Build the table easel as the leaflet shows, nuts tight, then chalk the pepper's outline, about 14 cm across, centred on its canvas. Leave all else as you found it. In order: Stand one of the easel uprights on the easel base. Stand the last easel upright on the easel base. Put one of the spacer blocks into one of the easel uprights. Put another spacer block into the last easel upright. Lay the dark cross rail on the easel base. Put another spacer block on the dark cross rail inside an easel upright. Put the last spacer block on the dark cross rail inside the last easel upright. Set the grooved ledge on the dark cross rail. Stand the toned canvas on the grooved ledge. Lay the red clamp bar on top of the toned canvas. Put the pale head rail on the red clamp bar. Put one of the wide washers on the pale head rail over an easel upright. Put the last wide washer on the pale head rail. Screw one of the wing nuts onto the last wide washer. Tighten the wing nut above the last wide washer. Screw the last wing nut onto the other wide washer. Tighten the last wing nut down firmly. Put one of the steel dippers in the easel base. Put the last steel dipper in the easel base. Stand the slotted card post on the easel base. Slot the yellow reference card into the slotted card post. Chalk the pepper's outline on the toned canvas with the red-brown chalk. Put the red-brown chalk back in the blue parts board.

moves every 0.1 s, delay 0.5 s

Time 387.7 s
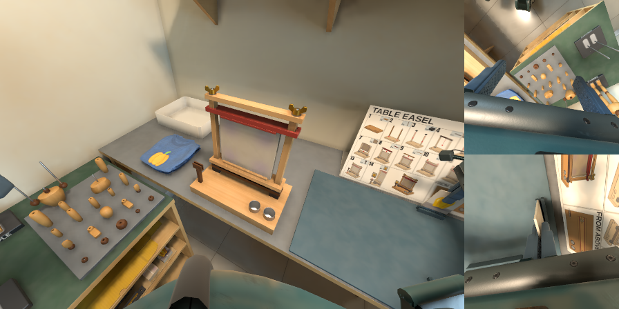C541 R668616334502600500550499587002e629540272 L415545282500600499402500482110e368523235

R447490492
R447490492
R447489491e500503493
R446489491e500503497
R446489492e500501502
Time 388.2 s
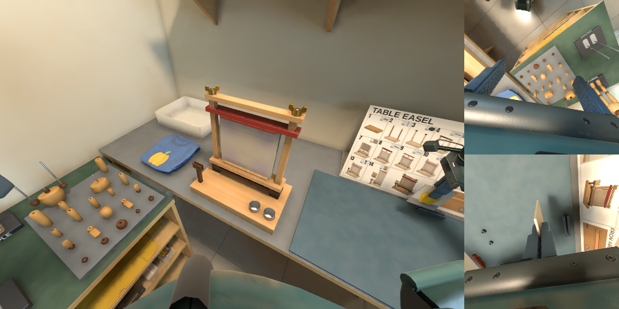C541 R645607331502600501550498587002e633542257 L415545282500600499402500482110e368523235

R446490492e499499509
R447490492
R447489492
R447489492499500501500
R447489492
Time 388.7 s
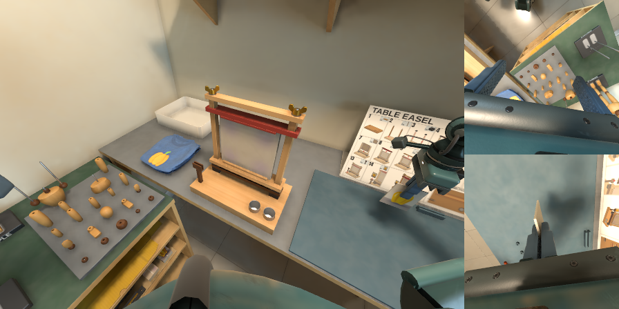C541 R616601326502600502550497587002e633543251 L415545282500600499402500482110e368523235

R448489492
R448489492
R448488493
R448489494e484484541
R447490495e479480544
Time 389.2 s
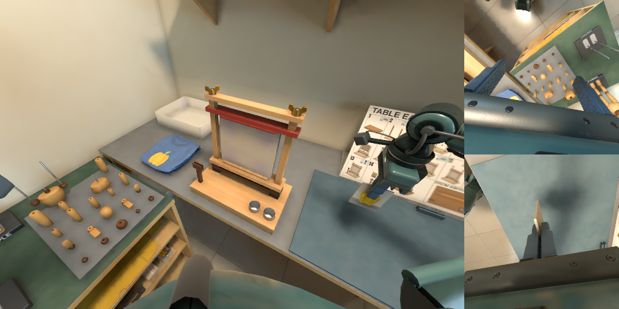C541 R588595321501600501550498587002e633541259 L415545282500600499402500482110e368523235

R447490497e473480546
R447491499e467480546
R446493503
R447495505
R447496508
